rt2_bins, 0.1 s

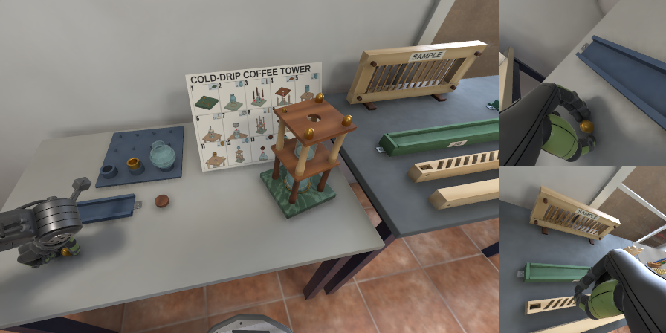R 521 -480 1094, -1 0 -100, 94 -35 -1, 0, tips 14 41 123, 18 52 125, 7 44 68, -10 41 61, -22 40 55. L 307 466 736, 0 3 -100, 0 -100 -3, 27, tips 15 -26 124, 24 -68 125, 7 -68 125, -10 -40 66, -21 -39 60. Base. Camera 99 2 1305, 66 1 -75, 2 -100 0

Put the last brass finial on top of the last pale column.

0 128 128 128 128 128 128 255 128 128 128 128 128 128 128 128 128 128 128 128 128 128 128 128 128 128 128 128 128 196 128 123 128 128 132 128 128 133 128 128 128 128 128 128 128 128 128 128
